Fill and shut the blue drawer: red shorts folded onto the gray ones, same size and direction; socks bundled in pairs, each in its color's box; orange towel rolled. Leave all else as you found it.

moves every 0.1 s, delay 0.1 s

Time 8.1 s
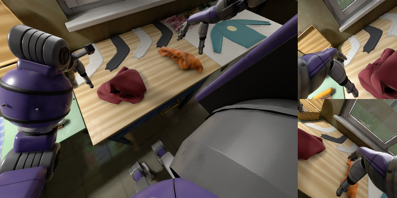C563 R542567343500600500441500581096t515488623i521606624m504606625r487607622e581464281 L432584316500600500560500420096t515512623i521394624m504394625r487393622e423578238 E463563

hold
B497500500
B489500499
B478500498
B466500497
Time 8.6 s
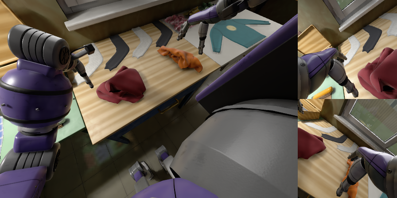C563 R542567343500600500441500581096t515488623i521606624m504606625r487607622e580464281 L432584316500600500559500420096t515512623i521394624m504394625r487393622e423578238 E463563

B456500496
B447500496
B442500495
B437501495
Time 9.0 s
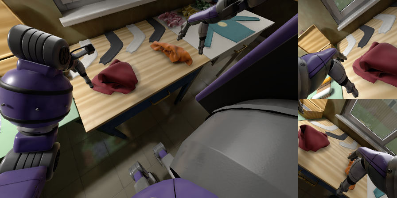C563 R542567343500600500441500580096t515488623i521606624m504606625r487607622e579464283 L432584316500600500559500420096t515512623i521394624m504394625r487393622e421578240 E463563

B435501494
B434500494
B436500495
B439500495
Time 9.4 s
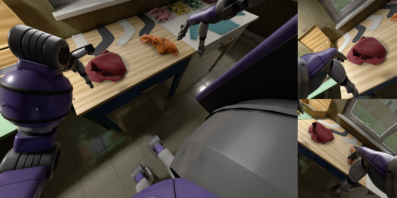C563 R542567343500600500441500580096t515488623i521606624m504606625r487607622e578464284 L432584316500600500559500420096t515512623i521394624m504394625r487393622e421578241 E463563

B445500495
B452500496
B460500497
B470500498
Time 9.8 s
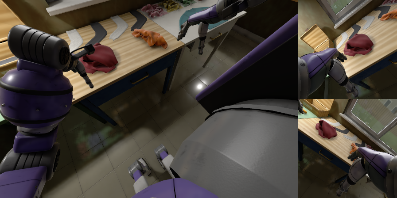C563 R542567343500600500441500580096t515488623i521606624m504606625r487607622e579464283 L431584316500600500560500420096t515512623i521394624m504394625r487393622e422578240 E463563

B481500498
hold
hold
hold
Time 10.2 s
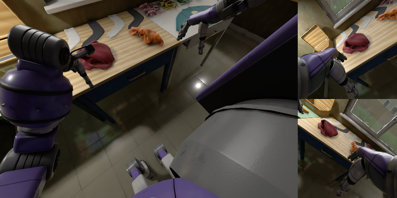C563 R542567343500600500441500580096t515488623i521606624m504606625r487607622e580464281 L431584316500600500560501420096t515512623i521394624m504394625r487393622e423579238 E463563

hold
hold
hold
hold
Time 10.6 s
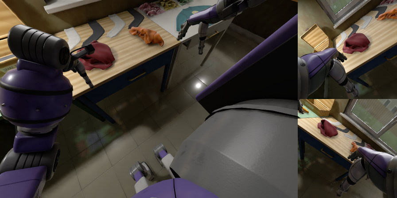C563 R542567343500600500441500580096t515488623i521606624m504606625r487607622e580464281 L431584316500600500560500420096t515512623i521394624m504394625r487393622e423578238 E463563

hold
E503493
E514471
E528441
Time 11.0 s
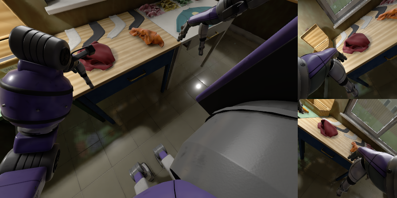C562 R543567343500600500441500581096t515488623i521606624m504606625r487607622e581465280 L432584316500600500559500419096t515512623i521394624m504394625r487393622e423579238 E463562

E540415
E543408
E536423
E522452
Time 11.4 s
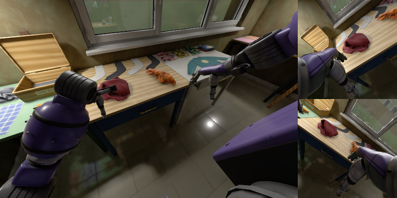C542 R561575330500600500455500589096t515488623i521606624m504606625r487607622e588473262 L447592322500600500545500411096t515512623i521394624m504394625r487393622e426587246 E473542

hold
hold
hold
hold
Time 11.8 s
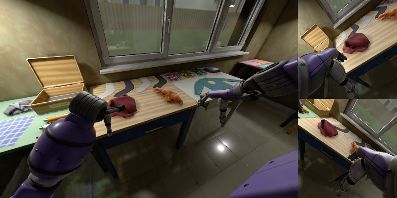C536 R566578326500600500460500592096t515488623i521606624m504606625r487607622e590476256 L452595323500600500540500408096t515512623i521394624m504394625r487393622e427590249 E476535

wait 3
R499501500500499500500
R496503500500498501500
R493506501500496502500
R490509502499495502500
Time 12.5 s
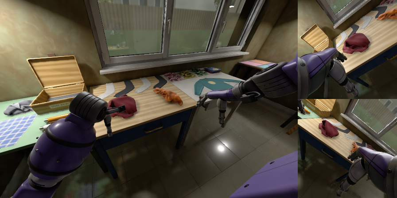C536 R565579326499600500458500591096t515488623i521606624m504606625r487607622e591476257 L452595323500600500540500408096t515512623i521394624m504394625r487393622e427590249 E476535

R487512502499493503500
R483514501500491503500
R480515501501490504500
R478517501501489506500
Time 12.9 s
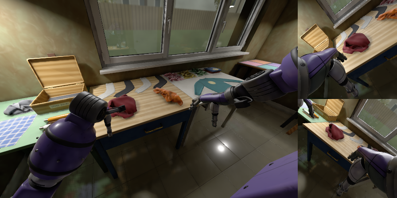C536 R558585327495600499448498585096t515488623i521606624m504606625r487607622e595482262 L452595323500600500540500408096t515512623i521394624m504394625r487393622e427590249 E476535

R474519501501488507500
R471519501502487508500
R470518500503487509500
R468518499504488510500
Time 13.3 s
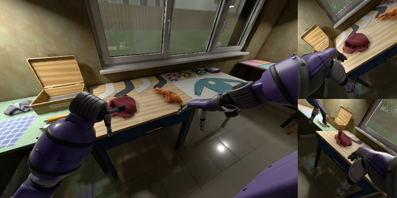C536 R546593327484599499433490574096t515488623i521606624m504606625r487607622e603494269 L452595323500600500540500408096t515512623i521394624m504394625r487393622e427590249 E476535

R466517499505488511500
R466515500506489512500e515547512
R466513500508490512500e512551509
R466512500509492513500e511558505
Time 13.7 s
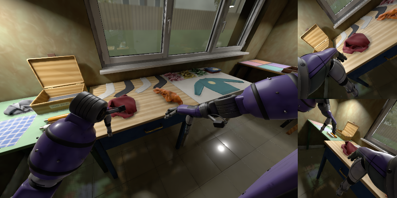C536 R531600327468595503424473559096t515488623i521606624m504606625r487607622e610513275 L452595323500600500540500408096t515512623i521394624m504394625r487393622e427590249 E476535

R468510501509494514500e510560501
R470508502510495514500
R474507504511498514500
R476507505511501514500
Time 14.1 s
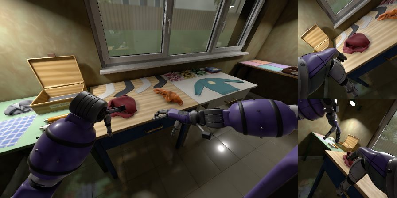C536 R517603328449585513427450547096t515488623i521606624m504606625r487607622e614538276 L452595323500600500540500408096t515512623i521394624m504394625r487393622e427590249 E476535

R481506506511503513500
R485505507511505512500
R490507508510508510500
R494509508509510509500e485551472
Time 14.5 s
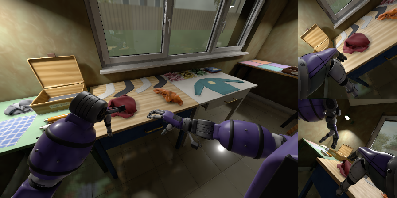C536 R508605331436571529441430540096t515488623i521606624m504606625r487607622e612565268 L452595323500600500540500408096t515512623i521394624m504394625r487393622e427590249 E476535

R499510508508511508500
R503511508508512506500
R506514507507514505500
R508516505505514504500
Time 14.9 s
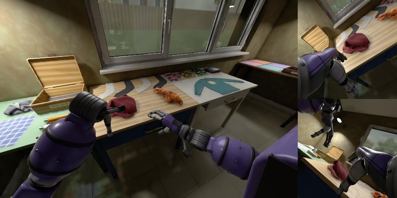C536 R508609336435559548456420540096t515488623i521606624m504606625r487607622e604585255 L452595323500600500540500408096t515512623i521394624m504394625r487393622e427590249 E476535

R511517504504514502500
R512518502503514501500
R513520500502514500500e475520468
R514519499501513499500
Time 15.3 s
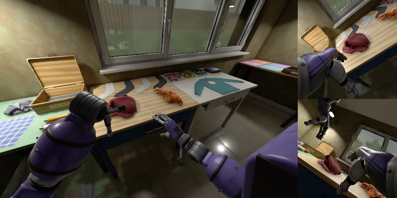C536 R514617338446554564467416544096t515488623i521606624m504606625r487607622e593599240 L452595323500600500540500408096t515512623i521394624m504394625r487393622e427590249 E476535

R514518498500512499500
R512519496499511499500
R510517495499510498500
R510514496499508498500
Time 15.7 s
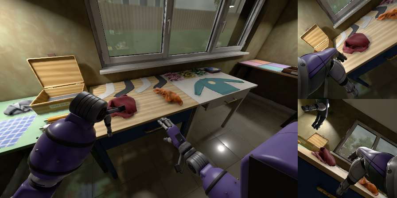C536 R520625337458555572474417549096t515488623i521606624m504606625r487607622e583605228 L452595323500600500540500408096t515512623i521394624m504394625r487393622e427590249 E476535

R508512496499506498500
R506510496499505499500
R504507497499504499500
R503504498
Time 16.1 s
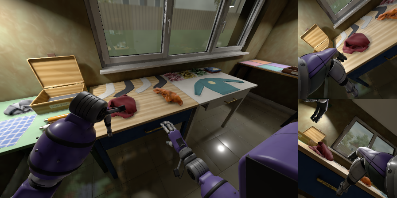C536 R523630335466557575477418552096t515488623i521606624m504606625r487607622e576607222 L452595323500600500540500408096t515512623i521394624m504394625r487393622e427590249 E476535

hold
hold
hold
R498503503t500502501i500498501m500497500r500497500 L498500493500502500500e490498495
R497506507t500508501i500492501m500492500r500492500 L496500484500504500500e481498490
